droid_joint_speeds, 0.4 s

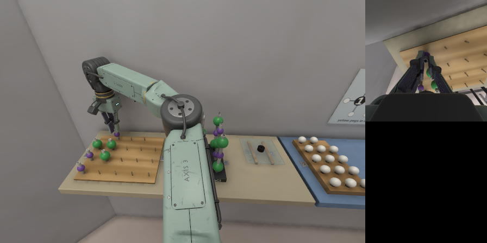R joints -1 106 -92 61 -75 96 -103, 771 340 73, 0 0 -100, -26 -97 0, 9. Torso joints 605. Camera 244 8 501, 81 8 -58, 9 -100 0

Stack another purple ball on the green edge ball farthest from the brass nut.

[0.14, 0.18, 0.13, 0.07, 0.12, 0.17, -0.01, 0.93, 0.000]
